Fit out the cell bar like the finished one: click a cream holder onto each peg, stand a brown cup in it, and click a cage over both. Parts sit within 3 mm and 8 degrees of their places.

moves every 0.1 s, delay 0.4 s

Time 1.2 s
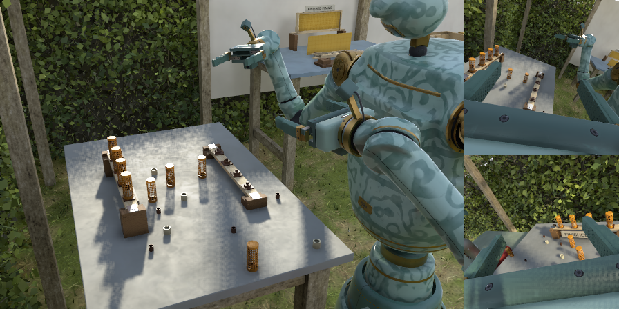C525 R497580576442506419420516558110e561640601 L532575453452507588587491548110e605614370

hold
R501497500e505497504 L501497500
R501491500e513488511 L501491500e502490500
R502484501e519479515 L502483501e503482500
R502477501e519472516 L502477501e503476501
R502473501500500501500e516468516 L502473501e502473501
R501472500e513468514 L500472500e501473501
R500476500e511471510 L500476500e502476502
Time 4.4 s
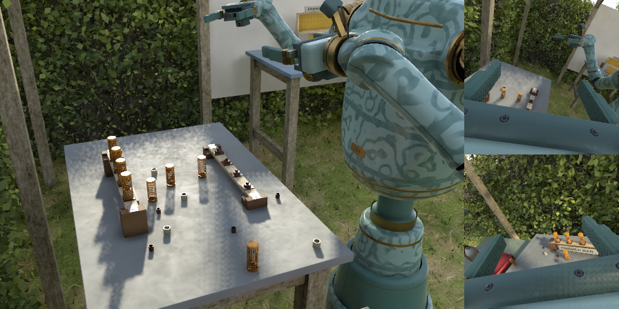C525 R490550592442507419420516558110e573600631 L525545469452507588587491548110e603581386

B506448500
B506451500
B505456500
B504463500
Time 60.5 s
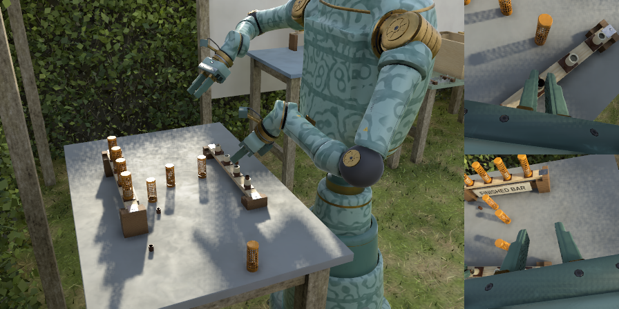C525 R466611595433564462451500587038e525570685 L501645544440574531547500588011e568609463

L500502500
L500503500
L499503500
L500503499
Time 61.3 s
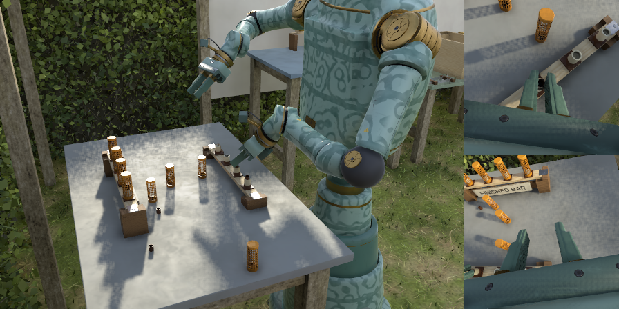C525 R466611595433564462451500587038e525570685 L501649544440573531547500588011e569610463

hold
L500500500500500500500
hold
hold
hold
L500500500500500500521
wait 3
L500495500
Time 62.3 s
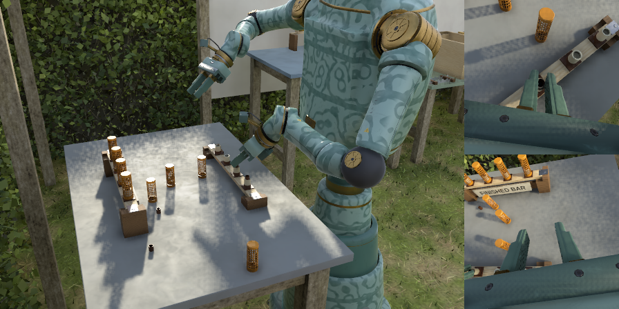C525 R466611595433564462451500587038e525570685 L501649544440573532547500588011e569610463

L500486499
L497479494500498500500
L490477484500496501500
L482479473500494501500
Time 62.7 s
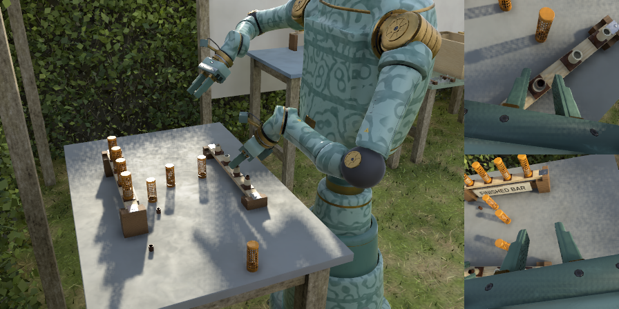C525 R466611595433564462451500587038e525570685 L501649544440573532547500588032e569610463

L475483462501491502500
L471488454501489503500
L470493452500489503500
L469496451500489503500
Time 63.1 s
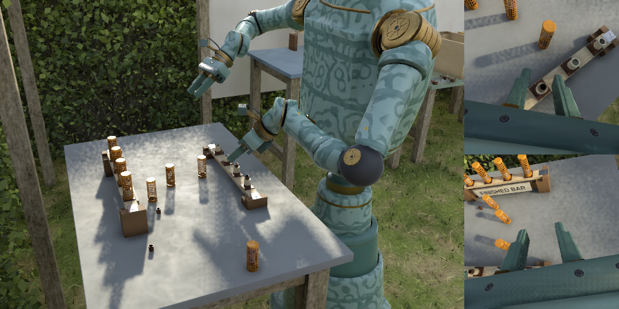C525 R466611596433564462451500587038e525570685 L499641541438573530544501590032e567607461

L468499450500488504500
L468501450500488504500
L469503450501488504500e503497495
L470505450501489503500e501498498
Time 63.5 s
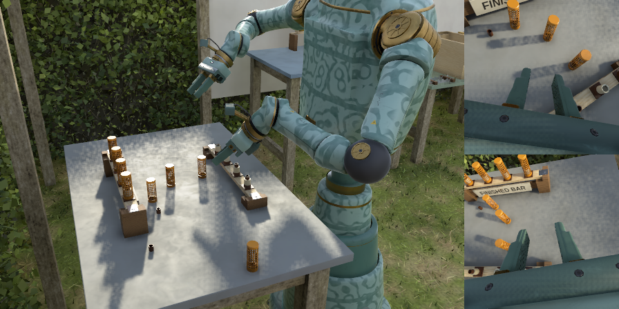C525 R466611595433564462451500587038e525570685 L487636523432571521531501595032e568601454

L470508451500489503500e498498500
L470510451500488504500
L470513452500488504500
L471515453500489503500
